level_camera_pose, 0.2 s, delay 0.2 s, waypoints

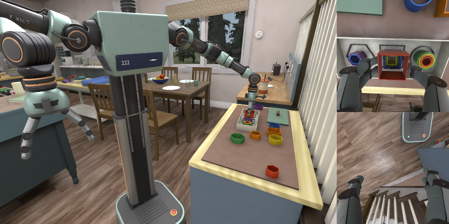R -298 224 386, 0 100 0, 83 0 56, 126, tips 0 -75 146, 12 74 147, -12 74 147. L 541 451 1080, 0 100 -1, -51 -1 -86, 55, tips 0 37 145, 12 -36 146, -12 -36 146. Base. Camera 534, -2 36 93, 100 5 0
R426556346500600500583500556126t500500500i500500500m500500500 L635613520500600499449499414055t500500500i500500500m500500500 B500500500

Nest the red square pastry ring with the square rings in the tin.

R425556346 L636614521500600500449500414041t500489498i500508499m500508499
